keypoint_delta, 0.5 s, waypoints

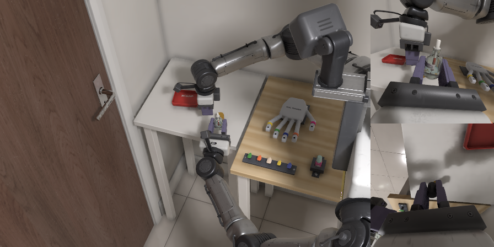R -55 1273 1174, 0 100 0, 7 0 100, 19. L -19 1238 1070, 21 -21 96, 98 0 -22, 31. Base. Camera 2131, -8 75 66, 99 11 0

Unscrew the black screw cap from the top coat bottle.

R500559503500501519497501482 L500500500470500506529500493
